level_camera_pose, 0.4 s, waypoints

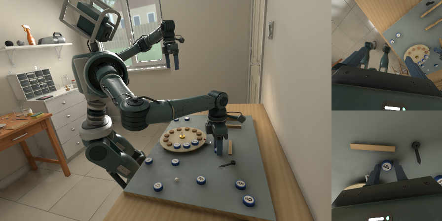R 157 420 602, -1 100 -1, -4 -1 -100, 38. L 21 128 1013, 0 100 0, 36 0 -93, 110. Base. Camera 453, -5 36 93, 99 13 0
R539605401499600499496499400038 L505532503500600500536500407110 B500500500

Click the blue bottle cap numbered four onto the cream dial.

R539605401500600499496499400000
